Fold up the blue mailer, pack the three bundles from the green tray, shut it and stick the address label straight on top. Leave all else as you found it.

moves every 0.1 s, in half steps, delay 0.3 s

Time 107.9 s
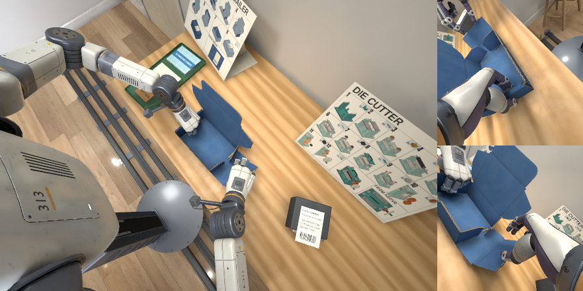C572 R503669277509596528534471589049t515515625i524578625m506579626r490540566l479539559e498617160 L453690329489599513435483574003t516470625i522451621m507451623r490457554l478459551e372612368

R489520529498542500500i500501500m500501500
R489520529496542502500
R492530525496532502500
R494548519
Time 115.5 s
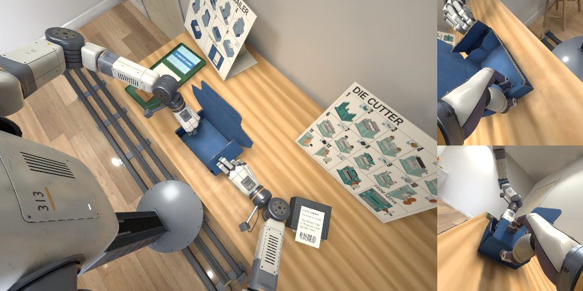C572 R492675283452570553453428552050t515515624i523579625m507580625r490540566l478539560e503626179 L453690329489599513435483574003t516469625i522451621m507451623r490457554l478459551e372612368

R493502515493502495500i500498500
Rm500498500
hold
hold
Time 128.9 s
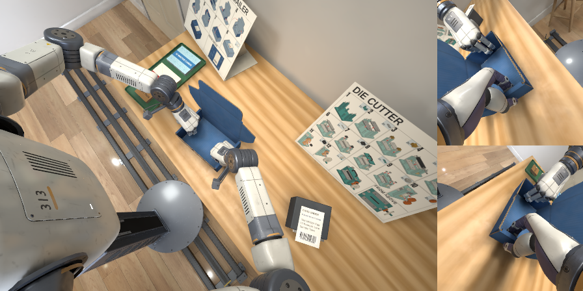C572 R490687292510599493428512569006t515535624i524556625m506557624r489544555l478542551e519610206 L453689329489599511430484570003t516468625i523449622m507449624r490456556l478459551e371613368

R514510481498514504500 L527504508496508500500
R511510483500512504500 L519504508496504500500t501480493i499504498m498507496
L509506507t500501500i500501500m500501500r500500501
R505510489500504504500t501506498i500498499m500498499 L501506508491498495500t500502500i500498500m500498500
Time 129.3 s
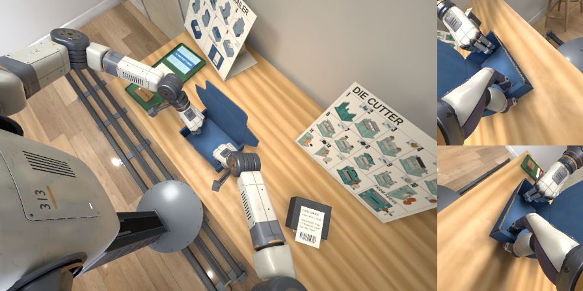C572 R492687290509599492434511574006t515535624i523556625m506557624r489544556l478542551e520609203 L458689329489599512435484575003t516468625i523449622m507450624r490456556l478459551e375613367

R505508491503502508500t500500499i500501500m500501500r500500501 L497502508485498489500t500504500i500496500m501496500
R505490491505502510500t500498500i500502500m500502500r500500501 L493486509481498488500t500500499i500498500m500498500
R507464491509502511500t500496500i500504500m500504500r500500499 L489456507483498489500t500501499i500497500m501497500r500500499
R511436489511506511500t500498501i500501500m500501500r500500499 L486436503485496491500t500509499i501485502m501483500r500501501l500501501
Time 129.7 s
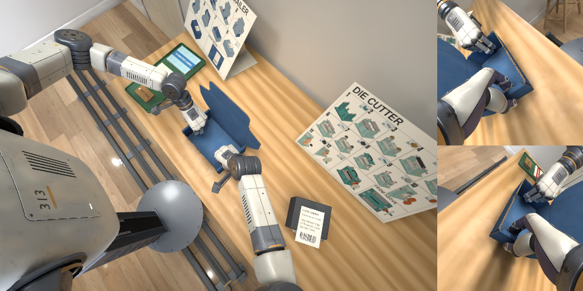C572 R493687289508599493436510576006t515535625i524556625m506557624r489544556l478542551e519609201 L460689329492599510437487576008t516471625i523448622m507448624r490455556l478459551e378613367

R512418483513512511500t500497500i500502499m500502499 L484434501489494491500t500508500i501480502m500481500r500504504l501502505
R518410472513520511500t500489500i500512500m500511500r500498503l500499501e504454431 L482446502491492493500t499507500i501477502m499480500r500502504e463472511
R525408466513526511500m500515500r501496504l501498505 L482458504493490495500i500481501m498491501r500503506
R529416469511530513500m500512501r500498504l500499504 L485466507493488495500t499504500i500491500m499495500r500501505
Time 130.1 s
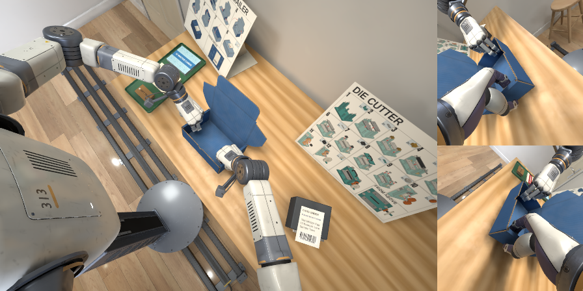C572 R495676287500600500439500579014t514532625i524560625m506561625r490544556l478542551e520605192 L458678330499600499435500576029t516478624i524433624m508433624r490457558l478460552e369610369

R526436480506532520500r500497504l500499503 L483470510494486497500i500502500m499499500r500502503l500500502
R521452488502532524500t501498500i499500500r500498504l501498503 L481474514496486496500t500506500i500503500m499498500r500500502
R522458494500530526500i499496500m500498500l501498503 L480478518496486496500i500504500r500500502l500500502
R524458494500530526500m500495499r500500502 L476484528498482496500t500505500i500502500m499501499
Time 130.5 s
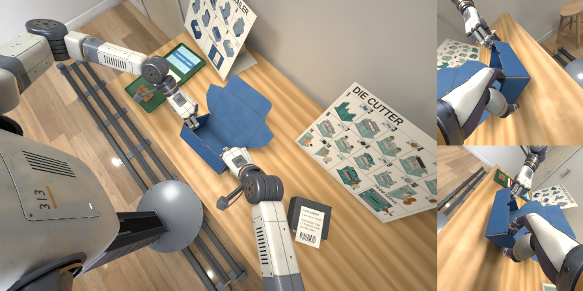C572 R499661282494599508453490588039t514522625i524575625m506576625r490541560l478540555e520598181 L456671330503600495430506571048t515481624i524417625m507420626r490459564l479461556e363606370

R526456494500530524500i498489499m500491499r500500502l501500502 L469488537500476500500m499505499l500500502
R529456491500532524500t500505499i497494499m499493498r500501502l500501502 L464494551500468502500t500505500i500506501m499506499
R520456496500530526500t500508499i499499499m499497499r500501500l500501499 L468496551498462500500i500501501
R520460498500530526500t500499500i501500500m500499500r500501501l500501501 L469502557500460502500t500505500i500496500m500496500l501500500
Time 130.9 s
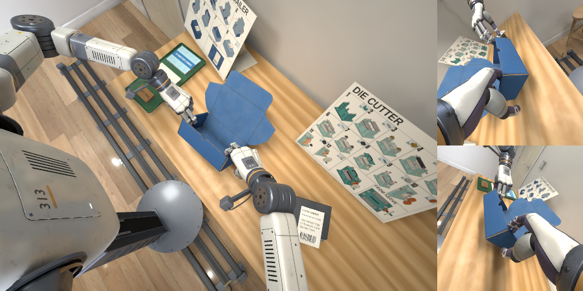C572 R501652282478597511475483595047t515521625i526582626m507582626r490539564l479538558e519595174 L452666333507599492423510562060t515487624i524412625m507411626r490460566l478461558e356603371

R520460500500530524500i501498500 L469504559500460502500i500496500
R522460500500530524500 L471506561500460502500t500505500i500494499m500495500
R520462504502530526500 L469506559500460504500i500496500
R521466508502530526500 L469504559500462504500t500505500i500495500m500495500
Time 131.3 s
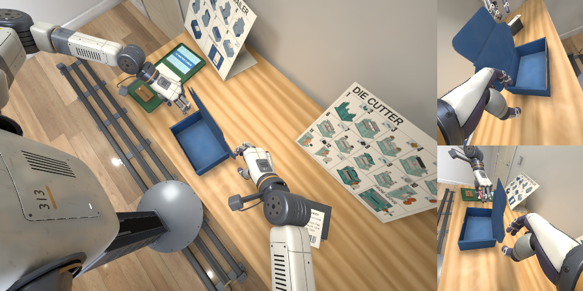C572 R506642281463591519502481598037t515523624i524574625m506574625r490540565l479539559e517591168 L445666346507600494408509537063t515492624i524415625m506414625r490460566l479461559e343596369

R521470512500530526500 L469504559500462502500
R524470518500530524500t500499500m500501500 L469504561500460502500t500505500i500496500m500495500
R524474520500530524500e504488502 L469506559500460502500
R524474526502530524500i500501500e507488507 L469504561500460502500t501505500i500495500m500495500
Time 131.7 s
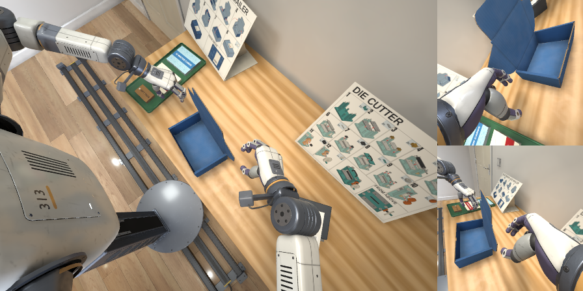C572 R509635282454584527523482596038t515520624i524574625m507574625r490540566l479539560e516589166 L439666356506600495401507514072t515496624i524409625m506410625r490460566l479461559e337592368

R525478528502530524500 L469506559500460504500
R525480530500530524500 L471504559500460504500t500505500i500495500m500495500
R525480532500530526500 L471504559500460504500t500503500
R525480532500530526500t500499500 L471504559500460502500t500504500i500496500m500496500
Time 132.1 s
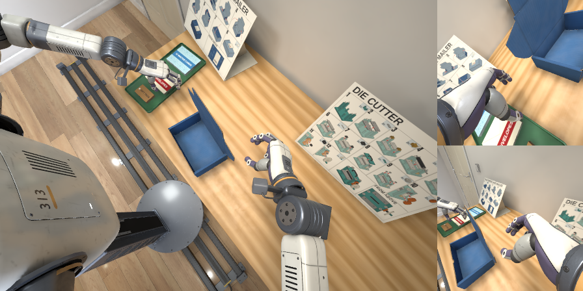C572 R514629287447576538545487588040t515520624i524574625m507575625r490540566l479539560e517587166 L433667368506600497401506486082t515502624i524405625m506405625r490460566l479461559e331588366

R525480532502530524500 L469504561500460502500t500503500m500497500
R525480530500532524500 L469506561500460502500t500504499i500496499m500495500
R523478532502532526500 L469504559500460502500
R518484526502524520500 L469504559500460504500t500504499i500496499m500495500
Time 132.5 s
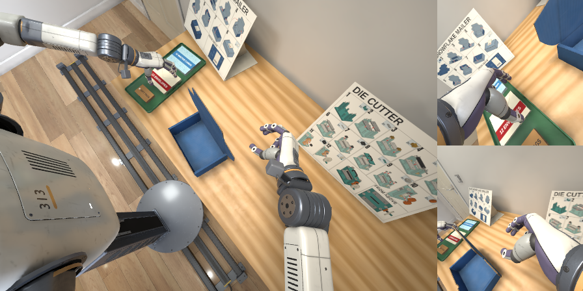C572 R519625294443566550564497577040t515519624i524575625m507575625r490540566l479539560e518586169 L427668380504600498409503460092t515506624i524399625m506400625r490460566l479461559e328586365

R511492513501512510500 L469504559500460504500m500497500
L476504546500468502500
L488502523
hold
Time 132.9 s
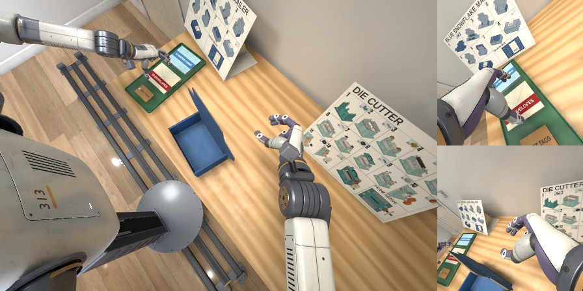C572 R523621300445557561577506564041t515519624i524575625m507575625r490540566l479539560e520586173 L420669394502600499426501433096t515512623i524394624m506394625r490460566l479461559e327584364

hold
hold
hold
L500500500
R498500500
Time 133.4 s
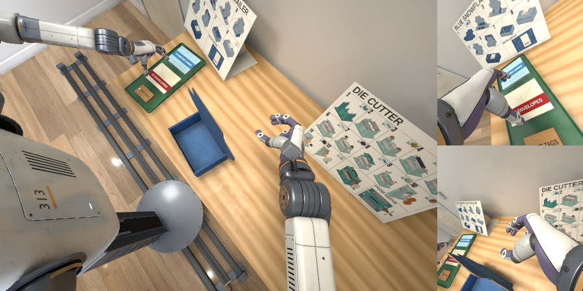C572 R523621300445557561577507564041t515519624i524575625m507575625r490540566l479539560e520586173 L418669397502600500430501428096t515512623i524394624m506394625r490460566l479461559e327585364

R496500498 L496496496500498500500
hold
R498502498 L496498496
hold
L500500500
hold
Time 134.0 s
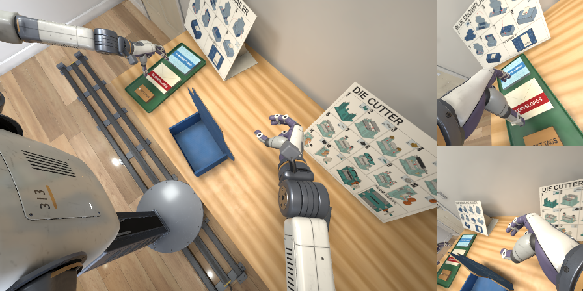C572 R523621299445557561577507564041t515519624i524575625m507575625r490540566l479539560e520586172 L418669396502600500431501428096t515512623i524394624m506394625r490460566l479461559e326584364

hold
Lt500503499i499496498m500499499
Lt500510495i499488494m499492496r500499512l500500502
Lt500518490i498481488m499485491r498479539l499496526
Lt499520486i498482486m498483488r495440547l495466545
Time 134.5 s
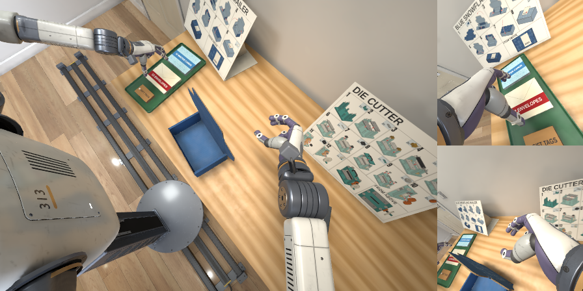C572 R522621299445557561577507564041t515519624i524575625m507575625r490540566l479539560e520586172 L417669396502600500431501428096t515512623i524394624m506394625r490460566l479461559e326584364

Lt502515487i498486488m498484487r497416527l491425530
Lt501508492m499489491r500433504l489421503
Lt500503496l494448484
Li500499499r501485492l500483488
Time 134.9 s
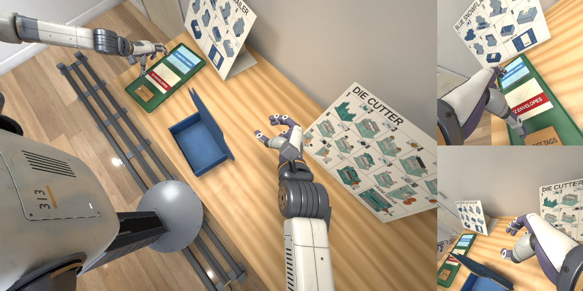C572 R522621299445557561577507564041t515519624i524575625m507575625r490540566l479539560e520586172 L418669396502600500431501428096t514531612i522376612m505378615r487427613l477447597e326584364

L500506500t499497503i500506505m500505504r500500502l503501501
L500540500t500489509i500512510m500512510r500503504l503502502
L500582502t500489509r500509508l501502502
R500500500 L500600502t500495505i500502501m500501500r500505504l501501501e531554505
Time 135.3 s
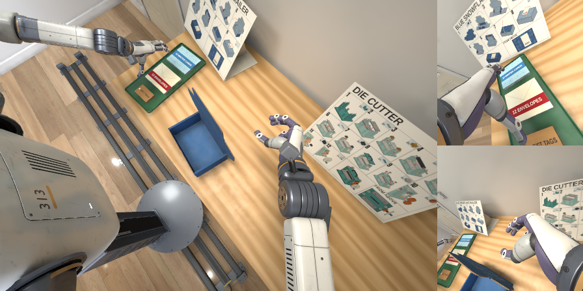C572 R522621299445557561577507564041t515519624i524575625m507575625r490540566l479539560e520586172 L418669396502600500431501428096t515536606i521370607m504370608r488373607l470380589e326584364

L500594502t500502499i500503502m500503502l500502502
L502570502t500502499r500502501l500502502
L500550498t500499500l500502502
L500524500t500497502
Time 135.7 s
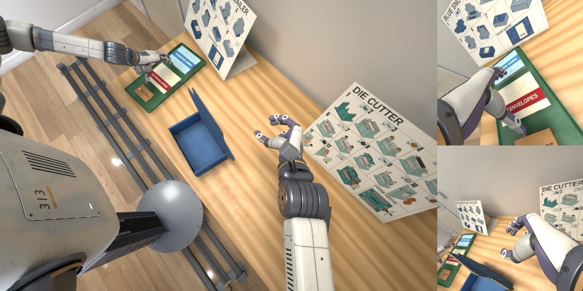C572 R522621299445557561577507564041t515519624i524575625m507575625r490540566l479539560e520586172 L418684397502600499431501428096t515526615i521380615m504379616r488380614l472383592e330591364

Li500502500
Lt500494503i500504502m500502501
Lt500498501i500505503m500505503r500504503l500504503
Lt500495502i500503502m500505503l500504504
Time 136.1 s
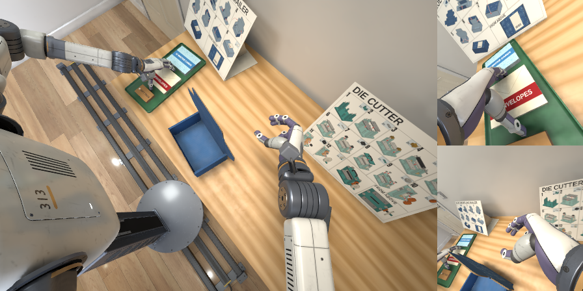C572 R522621299445557561577507564041t515519624i524575625m507575625r490540566l479539560e520586172 L418693397502600500431501428096t515526615i521383617m504382619r488381614l472385594e333598364

Lt500497502i500504502m500505503r500505503l500504504
Lt500497502i500504503m500505503r500505503l500505504
Lt500498502i500503502r500505503
Lt500498502i500503503m500505503r500504503l500508505
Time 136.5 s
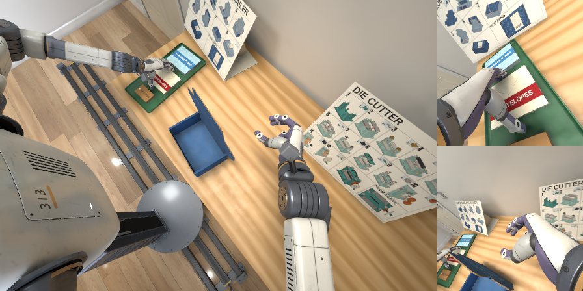C572 R522621299445557561577507564041t515519624i524575625m507575625r490540566l479539560e520586172 L418693397502600500431501428096t515522617i521387620m504387621r488385617l472388597e333598364

Lt500503499i500506503m500505502r500505503l500506504
Lm500505502r500505502
Li500506503m500505501r500506501l500505502
Li500505501m500505500r500505500l500504502
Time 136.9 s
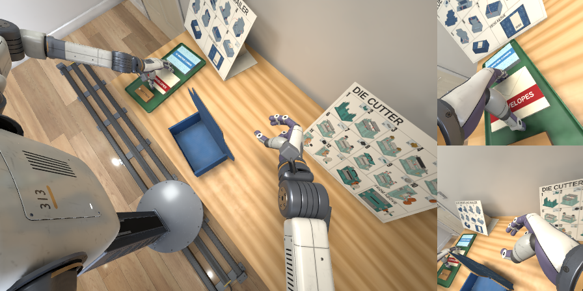C572 R522621299445557561577507564041t515519624i524575625m507575625r490540566l479539560e520586172 L418692397502600500431501428096t515519620i521390622m504392624r488390620l472396603e333598364

Lt500500499i500503501m500505500r500505500l500502501
Lm500505500r500505500l500496498
Lm500505500r500505500l500501500
Lm500505500r500499500
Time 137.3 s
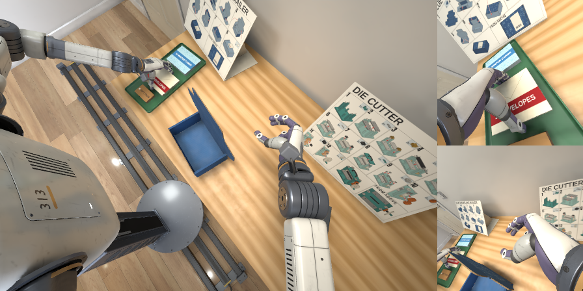C572 R522621299445557561577507564041t515519624i524575625m507575625r490540566l479539560e520586172 L418692397503600500431502428096t515523618i521397625m504397625r488398622l472402606e333598364

Lm500501500r500499500l500498499
Lt499494503i500503501m500502501r500501500l500501501
Lt500487505i500507502m500504501
Lt500481506i500510503m500506501r500503501
Lt500483504m500507500r500504501
